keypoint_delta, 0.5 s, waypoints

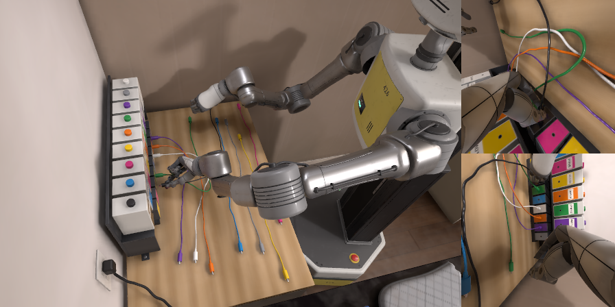R -92 851 882, -46 75 48, -72 0 -69, 11, tips 15 31 134, 16 70 136, 7 47 80, -11 44 71. L -178 907 558, -77 51 -37, 21 -35 -91, 1, tips 16 -38 135, 17 -62 136, 7 -48 68, -11 -47 60. Base. Camera 966, 4 79 61, 100 -4 0

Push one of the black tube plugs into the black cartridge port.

R500500500t500500500i500500500m500500500r500500500 L487499497499500502501497494t501485496i503514495m500500500r500500499 B500500500
